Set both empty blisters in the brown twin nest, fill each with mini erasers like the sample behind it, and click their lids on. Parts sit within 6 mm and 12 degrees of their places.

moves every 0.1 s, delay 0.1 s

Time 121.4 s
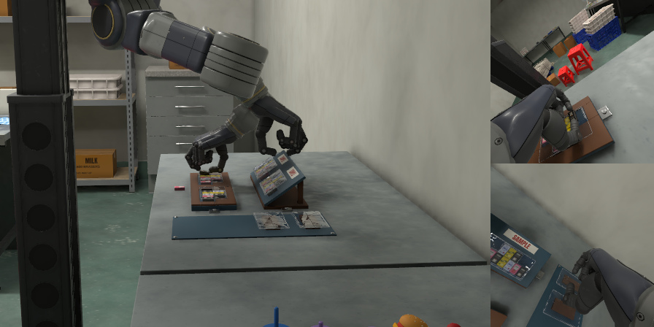C511 R517567625500600500600500509010t517529607i518565608m506543574r490540566l478539559e494514543 L471593708484598506598516508011t518472607i518436608m506456564r490458558l478459552e471514761

L500501498499500491500e495493505
L498502498498500486500i500504499
L499501499499500490500t500499500i500502500
Lt500501500i500500499
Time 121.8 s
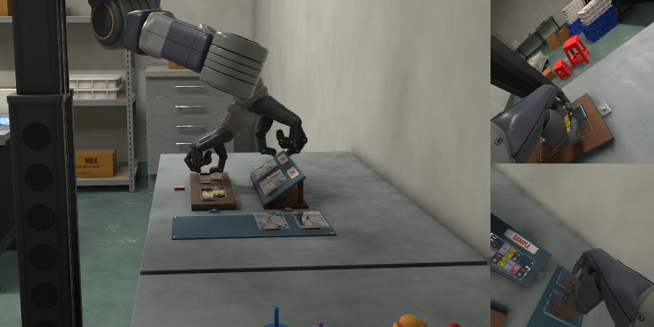C511 R517567625500600500600500509010t517529607i518565608m506543574r490540566l478539559e494514543 L471594708497600504600503508010t518471607i518436608m506456564r490458558l478459552e468512763

R500500499 L500500499500500499500t500503500i500498499
Lt500505500i500496499
hold
Li500497500m500501502r500500502l500500502
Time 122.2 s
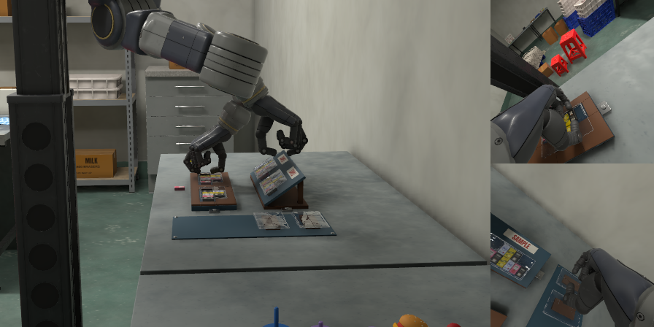C511 R517567624500600500600500509010t517529607i518565608m506543574r490540566l478539559e494514543 L472594707500600504600500508014t518474607i517434608m506456564r490458558l478459552e467512764

Lt499500500m500501506r500501504
L498499500m500500506l500502505
L499495500m500500506l500501503
R498499501500499500500 L499492502500499500500t500496500i500504500m500500505r500501505l501501505
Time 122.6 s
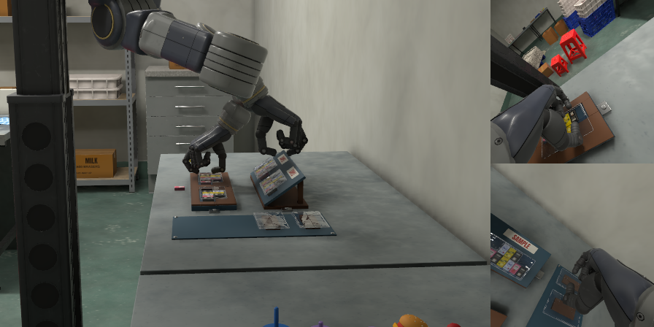C511 R517567624500600500600500509010t517529607i518565608m506543574r490540566l478539559e494514543 L472594707500600504600500508017t517476607i517431608m506457569r490459561l478460554e467512764

R493497507500495500500 L498492507500496500500t500497499i500502499
R486496514500490500500 L497493512500493500500t500497500i500503500
R479497522500485500500 L496494520499489499500t500499499i500501499
R473499529500480500500e514498515 L494494528499485499500t500497499i500503499m500500497r500499498l500500498
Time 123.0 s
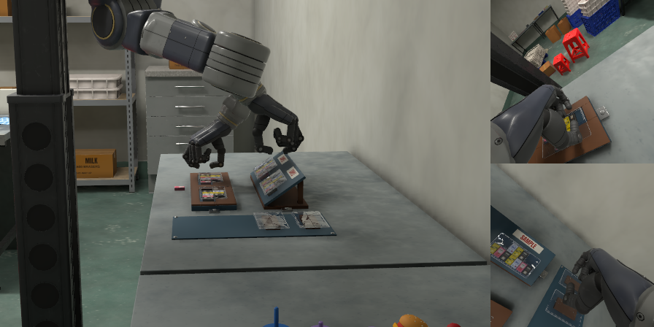C511 R515566627500600500599500517010t517529607i518565608m506543574r490540566l478539559e495514544 L471591710500600504599500514012t517473606i517433607m506457574r491460566l479461559e463509767

R469501533500477500500e517498520 L493494534500482500500t500501500i500501500m500500501r499500500l500501500
R467504535500476500500e518501524 L493495538500480500500t500499500i500503500m500500499r500500499l500500499e455484513
R467507535500475500500e517504527 L493496543500477499500t500501501i500499501m500500502r500500501l500500501e450485509
R467508535501474500500e515504528 L492496547500475499500t500498500i500502500m499500500e448488504
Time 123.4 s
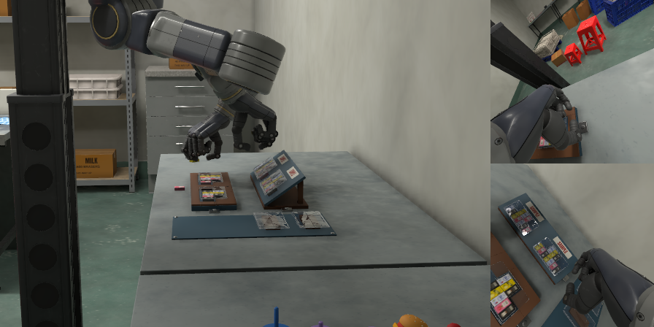C511 R502567642500600499587500549010t517529607i518565608m506543574r490540566l478539559e502514554 L469589725499600503592499540010t517472606i518435607m507457573r490460565l479461559e443503773

R467510535501475500500e515505530 L490497552499472499500t501500500i500499500m500500501e450491500
R468511535500475500500e514506533 L489498557499470499500e454494498
R467512535500475501500e513504534 L489499560500469499500e462498496
R468514534501475501500e510503535 L490500559500468500500e472502493
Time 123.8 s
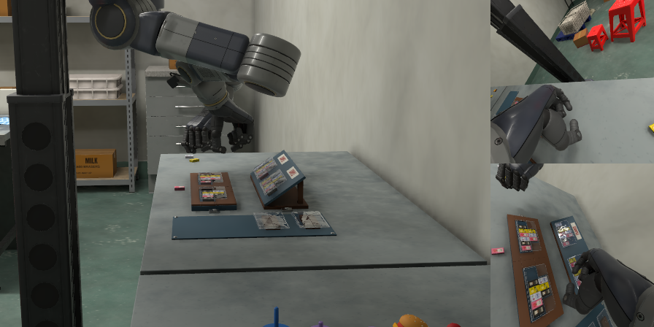C511 R487572658501600499562500579010t517529607i518565608m506543574r490540566l478539559e509516568 L464587749500600502567499574010t518471606i518435607m506457574r490460566l479461559e421499773

R469516533501475500500e509503534 L491501556500470500500e481506496
R469517532501475500500 L491502553500472499500e489509497
R470519531501475500500 L491503549500474500500e495510498
R472520530500476500500 L491504544500476500500e500511499
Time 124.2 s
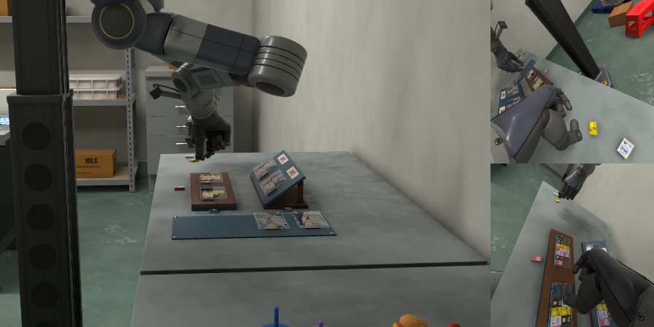C511 R473579673500600500527500596010t517529607i518565608m506543574r490540566l478539559e513517585 L460588774500600500526500597010t518471606i518435607m507457574r490460566l479461559e411501771

R476520525500479500500 L493505536501480500500e503511500
R481520519501482500500 L495505529501485500500e507509501
R487516513501487501500 L497503518500489500500
R493511507501492501500 L497502511501493500500
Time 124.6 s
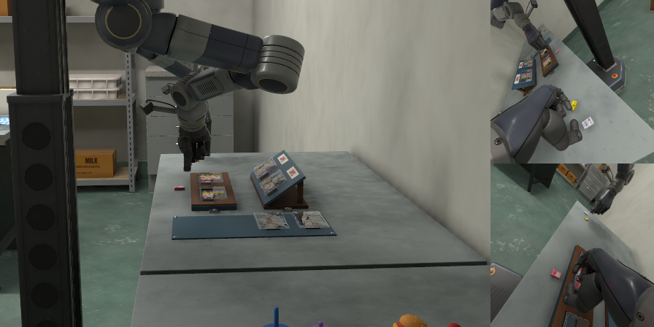C511 R462588685501600499494501600010t517529607i518565608m506543574r490540566l478539559e514517601 L457591791500600499494501600010t518471606i518435607m507457574r490460566l479461559e412506771

R497506503501496500500 L498501505501497500500
hold
R499500499500500500500
hold
